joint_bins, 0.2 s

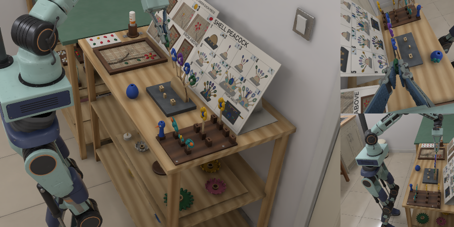R joints -27 55 10 69 -40 84 -40, 557 154 195, 0 -64 -77, -100 1 -1, 8. Torso joints 430. Base. Camera -171 -1305 1066, 37 70 -61, 89 -45 2

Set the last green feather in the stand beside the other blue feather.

128 129 127 131 126 125 128 0 128 128 128 128
